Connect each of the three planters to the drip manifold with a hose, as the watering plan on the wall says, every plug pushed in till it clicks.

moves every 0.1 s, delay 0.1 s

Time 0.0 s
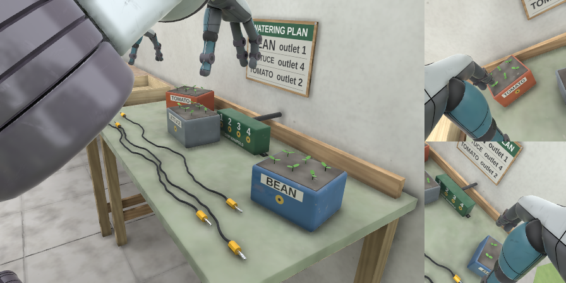C523 R508528421500600500567500575119t521486652i530630654m506630655e469507293 L431550577500600499433500426119t522514652i530370654m506370654e315554558

hold
Ri499500500m500498500
Ri497500500m500476498
Ri494500500m501446482
Ri493500499m502435454
Rm502454449
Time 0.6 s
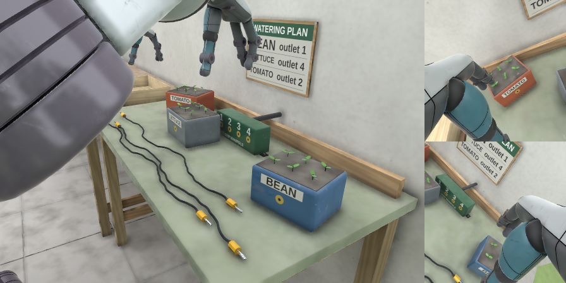C523 R508528421500600500567500575108t521486652i527630653m506600650e469507293 L431550577500600499433500426119t522514652i530370654m506370654e315554558

Rm502481465
hold
Rm500498492
Rm500500494
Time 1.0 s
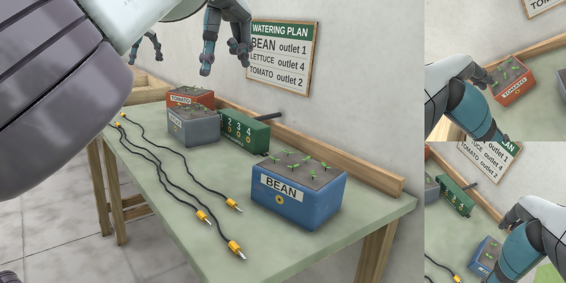C523 R508528421500600500567500575083t521486652i522626654m508555599e469507293 L431550577500600499433500426119t522514652i530370654m506370654e315554558

Rm500500496 Li499500500m500502500
Li497500500m500524498
Li495500500m500554482
Li494500499m502565454
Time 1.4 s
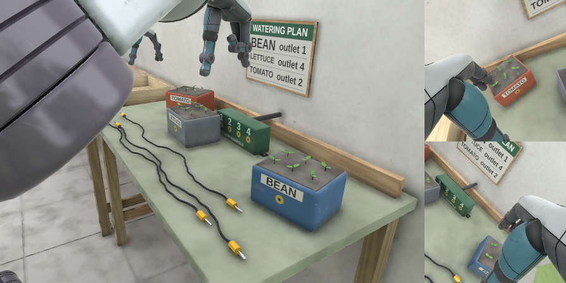C523 R508528421500600500567500575083t521486652i522626654m508554593e469507293 L431550577500600499433500426119t522514652i529370654m506378654e315554558

Li495500499m503546449
Li497498499m502519465
hold
Lm500501492
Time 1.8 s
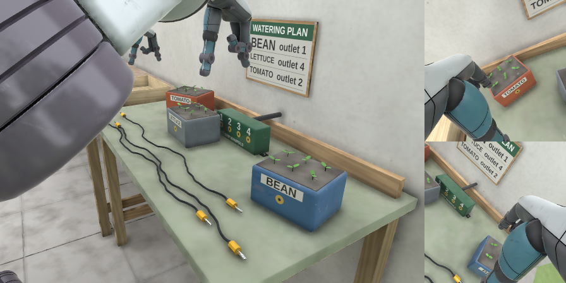C523 R508528421500600500567500575083t521486652i522626654m508554593e469507293 L431550577500600499433500426084t522514652i522374654m508445601e315554558

Ri499499500 Li500501500
R500504500t500503501i499496500 L500505500t500497501i500505501
R500511500t500507501i500494500 L500512500t500493501i500508501
R500512500t500510501i500494499 L500512500t500490501i500509501
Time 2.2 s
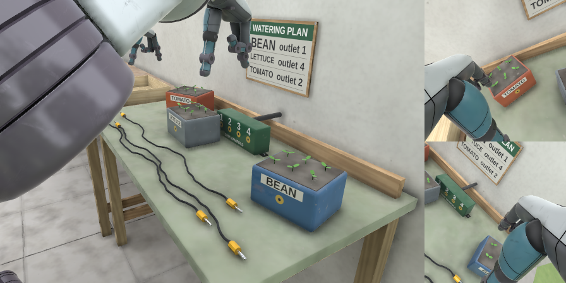C523 R508529421500600500567500575080t521487652i521621655m508554593e470508293 L431550577500600499433500426083t522513652i522374654m508446594e315555558

R501507500t500510501i500493499 Lt500490500i500509500
Rt500510500i500492499 Lt499490500i499509500
Rt500510500i500491500 Lt499490500i499510500
Rt500510500i500490496 L500500500t500489500i500510499
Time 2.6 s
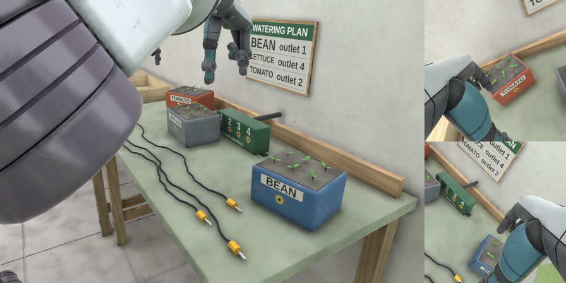C523 R508532421500600500567500575063t522500654i521611655m508554593e470510293 L431554577500600499433499426064t522500653i522386654m508446593e314557558

R499497500t500509499i501490490 L500498500t501490499i501511494
R499492500t500510493i502491485e498491499 L500492500t501490493i502510488e508504498
R500484499t502510486i503492485e497483499 L500483500t502489485i502509484e513503495
R500477499t502510483i502492491e497476499 L500477499t502490482i502508487e514497494
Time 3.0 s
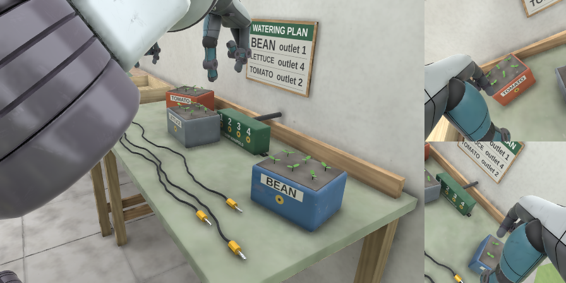C523 R508531421500600500566500575042t522513652i523596644m508554593e470509293 L431552577500600499433500426042t522486651i523402648m508446593e315557558

R499473499t502507487i502491497e496472499 L499472499t502494487i502509493e513492494
R500475500t500507493i500497499e496472499 L499474500501500500500t500494494i501505498e511489495
R500478500t500508498i501496500e496476499 L500479500i501504500e508488495
R500481501t499499502i500499500e497478499 L501481500t500495500i501504500e507487496
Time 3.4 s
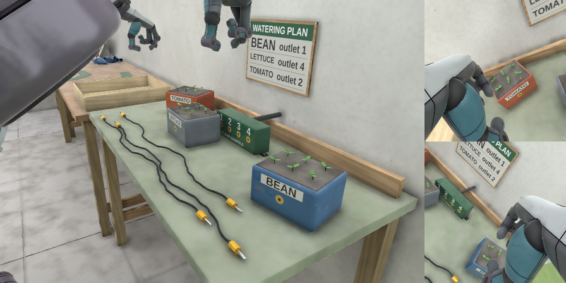C523 R508519420500600500567500575025t524525634i525587635m508554593e468497292 L431540577501600500433500426026t524475633i525412635m508446593e321554555

R500482500501500499500t500501501i501494498m500500498e497480498 L501482500t500499500i500503500e506487496
R500480500t501510496i502486495m500499496e497478498 L500480500t500497500e506486496
R500479500500500500500t501503498i500499500m500500501e498476499 L499479500t500496500e506486495
R500479500t500503499e498475500 L499479500t500498499i500503499m500500499e507486495
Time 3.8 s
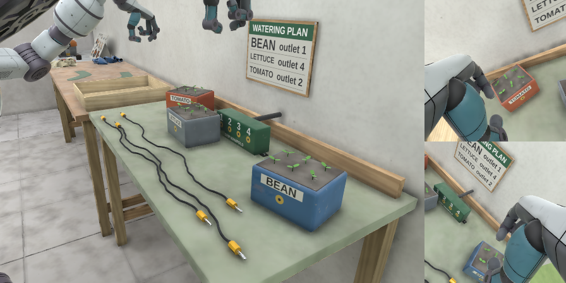C523 R508511421501600501567499575016t524530634i526579633m508554591e467487292 L431532577501600500433500426020t524471633i525416635m508446593e324549554

R500480500i499507503e497476499 L501481500t500501500i500500501e508487494
R501483501e498477499 L501484500t500501500i500500501e508489494
R501488501e499479499 L501490500500500501500t500496499i500503499m500500499e506493493
R501496501 L501498501t500498500i500500499m500500501e506501494
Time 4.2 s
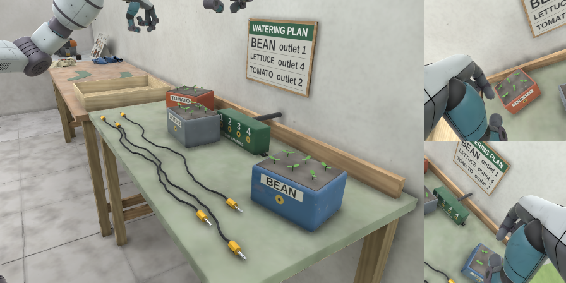C523 R508502421500600500566499575015t524533633i526584635m508554593e466476292 L431523577501600500433500426018t524470633i526416636m508446593e327543551

Li500499500m500500501e505504497
R501502500500500501500
L500497500500500500500
hold
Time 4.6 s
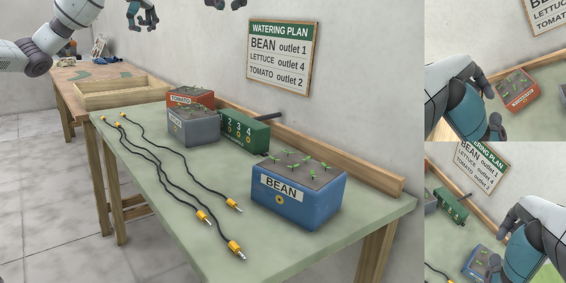C523 R508502421500600500567500575015t524533633i526584635m508554593e466474292 L431523577500600500433500426016t524467633i526417635m508446593e328544550

hold
B502503496
B508509487
R500500502 B515516475
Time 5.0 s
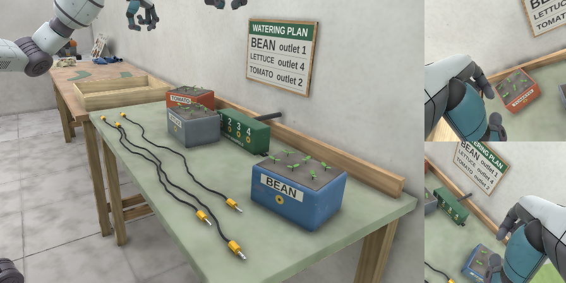C523 R508501420500600500567500574015t524533633i526584635m508554593e466474292 L432523577500600500433500426016t524468633i526416635m508446593e329543550

B521522465
B525527458
B528531453
B529532451
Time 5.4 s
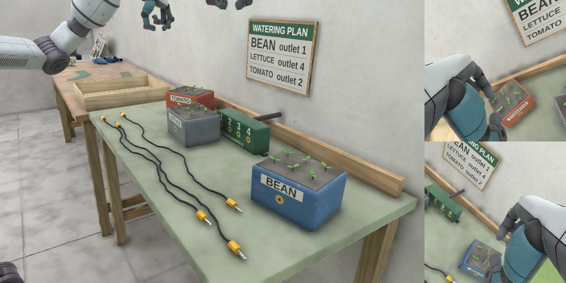C523 R510501415500600501574500568016t524533633i526584635m508554593e455474291 L449523578500600500426500433016t524468633i526416635m508446593e344544561

B529531452
B527528456
B523524462
B517519470
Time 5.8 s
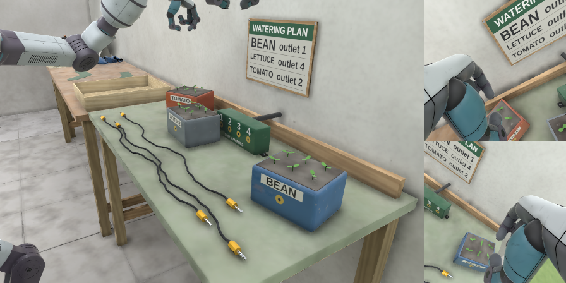C523 R511501408500600501583500556016t524533633i526584635m508554593e439474292 L474523578500600499417499444016t524468633i526416635m508446593e368543576

B511513480
hold
hold
hold
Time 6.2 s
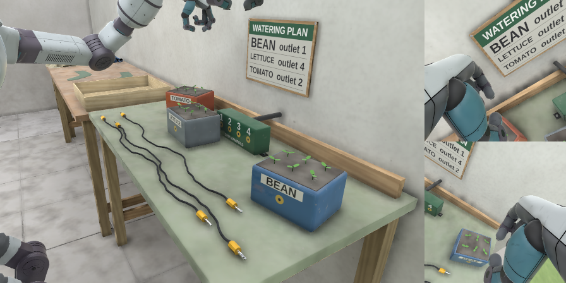C523 R511501405500600500586500551016t524533633i526584635m508554593e432474294 L486523577499600499414499450016t524468633i526416635m508446593e380543581

hold
hold
hold
hold
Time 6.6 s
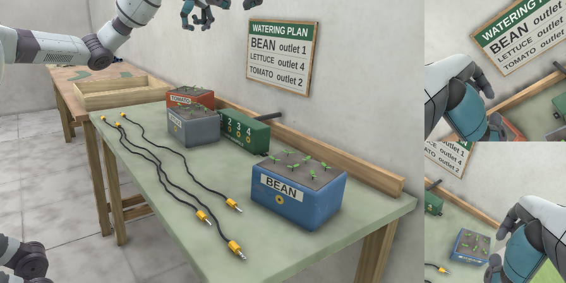C523 R511501404500600501586500551016t524533633i526584635m508554593e432473293 L485523576500600500414500449016t524468633i526416635m508446593e379543581

hold
hold
hold
hold
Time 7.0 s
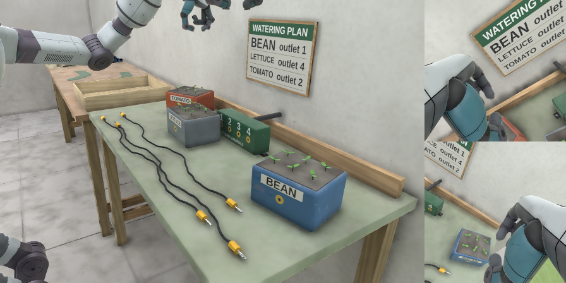C523 R511501404500600500586500551016t524533633i526584635m508554593e432473294 L485523576500600500414500449016t524468633i526416635m508446593e379543581

R500501501
R500503502
R499506502501500501500
R499509504502500501500e500503498
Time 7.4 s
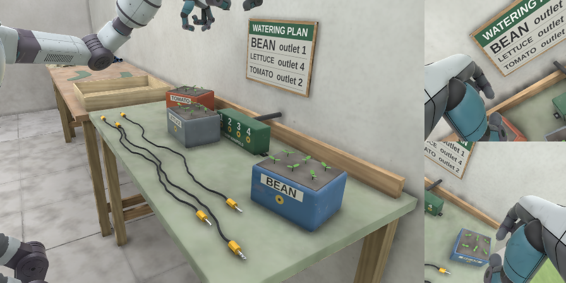C523 R511502404500600500586500551016t524533633i526584635m508554593e432473294 L485523576500600500414500449016t524468633i526416635m508446593e379543581

R499512505503500501500e499503498
R497515507504500502500e499504498
R496519509505500503500e500507497
R495521510505501503500e501508497
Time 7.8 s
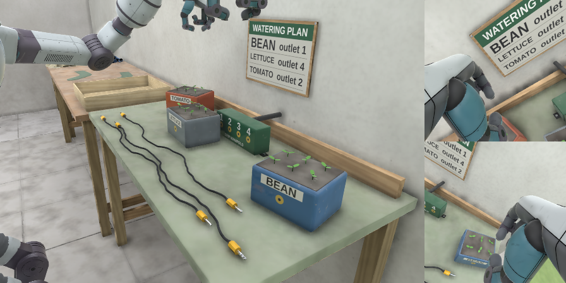C523 R510507407497600505586500551016t524533633i526584635m508554593e432475293 L485523576500600500414500449016t524468633i526416635m508446593e379544581

R494525512506501503500e501509496
R492528514507500503500e501510496
R490529515508500504500e501511496
R487532516509500506500e501512496
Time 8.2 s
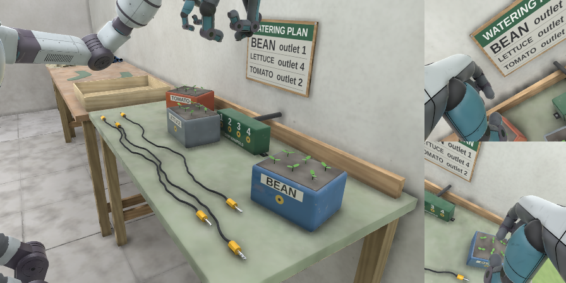C523 R507518413493599513586499550016t524533633i526584635m508554593e433478292 L485523576500600500414500449016t524468633i526416635m508446593e379543581

R483533518510500507500e501513496
R481533520510501507500e502515495
R480532521511501506500e502516495
R484527521513500504500e501518494
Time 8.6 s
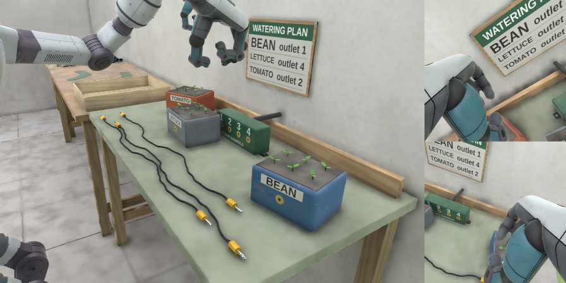C523 R500531421484595527587501550016t524533633i526584635m508554593e433483290 L485523576500600499414500449016t524468633i526416635m508446593e379543581

R494516519515499499500e500520494
R508503517515498492500e501522494
R520488514515496484500
R529477512515496479500
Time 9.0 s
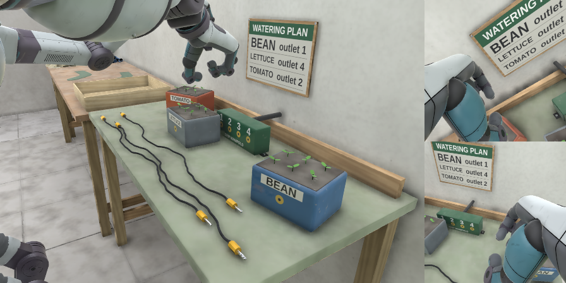C523 R497538430485588545586489551016t524533633i526584635m508554593e434491288 L485523576500600499414500449016t524468633i526416635m508446593e379543581

R532470510514495475500
R530467508513495472500e503523497
R525464508513494471500e504524498
R519463508513492470500e505524499
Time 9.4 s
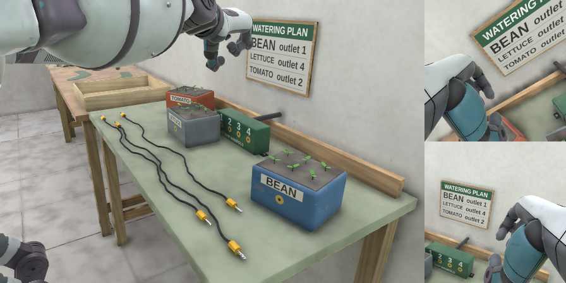C523 R511526436510578562571451551016t524533633i526584635m508554593e435501286 L485523576500600499414500449016t524468633i526416635m508446593e379543581

R514465508511491469500
R508466509510490469500
R500469510509489469500e512526505
R494473511508488468500e514527507
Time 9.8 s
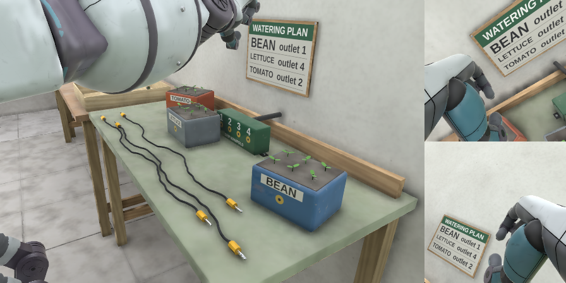C523 R517510440531557576534418547016t524533633i526584635m508554593e438510287 L485523576500600500414500449016t524468633i526416635m508446593e379543581

R487477513507486467500e516527509
R482483513506485467500e516523511 Le500498500
R476493513504484467500e517520512
R468497515503481463500e520520516
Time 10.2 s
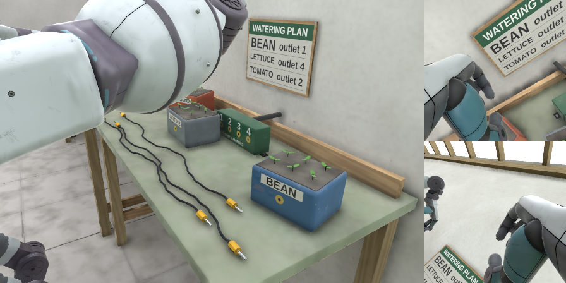C523 R512500446536533587486409540016t524533633i526584635m508554593e444520290 L485523576500600500414500449016t524468633i526416635m508446593e379543581

R465506516500479464500e522516518
R468517514497480467500e521513518
R469524512496479468500e522512520
R471532511494479469500e522510521
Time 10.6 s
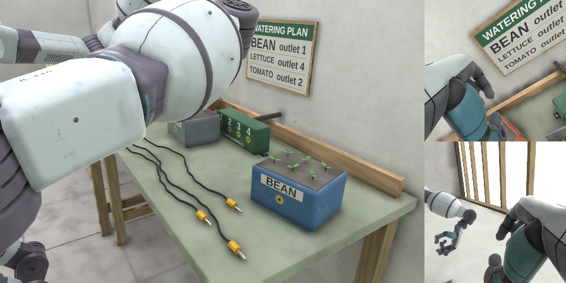C523 R497501452523515596433431527016t524533633i526584635m508554593e452527297 L485523576500600500414500449016t524468633i526416635m508446593e379543581

R476538510492479469500e524507524
R483543509490480470500e524506525
R490547510489482471500e524502526
R493549511487482472500e524500527
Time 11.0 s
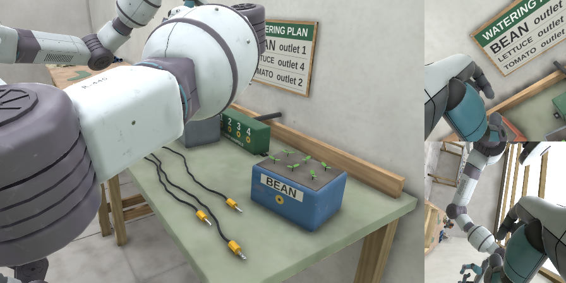C523 R485517456501519598404472506016t524533633i526584635m508554593e461530306 L485523576500600500414500449016t524468633i526416635m508446593e379543581

R493549511486483474500e523496527
R491548511486484477500e522494528
R490546509485485479500e520490526
R490544506484485480500e519487526
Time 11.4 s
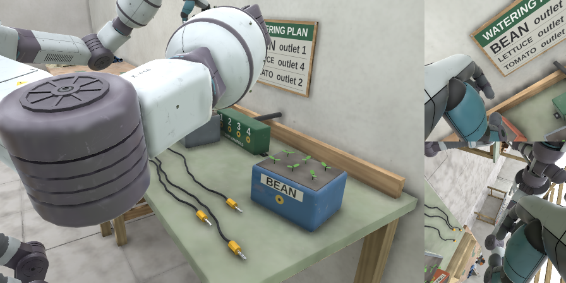C523 R481540461487537592402509482016t524533633i526584635m508554593e470529317 L485523576500600500414499449016t524468633i526416635m508446593e379543581

R492541502484485481500e517486524
R496539499485486481500e515485523
R500536496485486481500e514483524
R503531494484487482500e513481523
